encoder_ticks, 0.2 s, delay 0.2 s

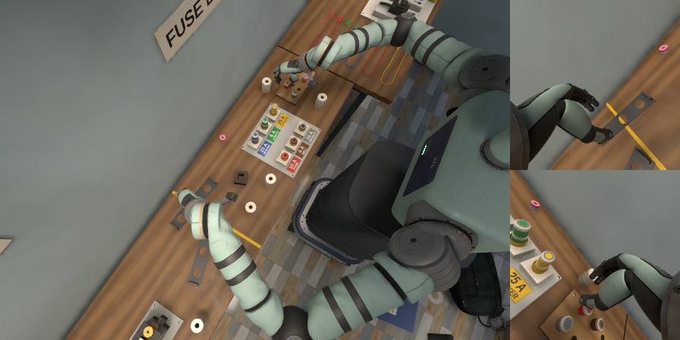R joints 59 51 -51 106 67 -89 81, 554 -154 104, 2 0 -100, 99 14 1, 31, tips 13 18 104, 18 61 105, 3 61 105. L joints 43 69 -25 95 85 -78 44, 570 374 150, 0 0 -100, -99 10 0, 45, tips 12 -11 104, 18 -69 105, 3 -68 105. Torso joints 249. Base. Camera 370 397 860, 14 -27 -95, -86 -51 2
2723,2626,1469,3251,2814,1041,2969,31,13,18,104,18,61,105,3,61,105,2537,2834,1764,3124,3019,1160,2546,45,12,-11,104,18,-69,105,3,-68,105,249,0,0,2048

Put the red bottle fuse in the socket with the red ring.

2678,2687,1478,3223,2812,1150,2860,31,13,18,104,18,60,105,3,60,105,2537,2832,1763,3122,3017,1161,2545,46,12,-10,104,18,-69,105,3,-69,105,250,0,0,2048
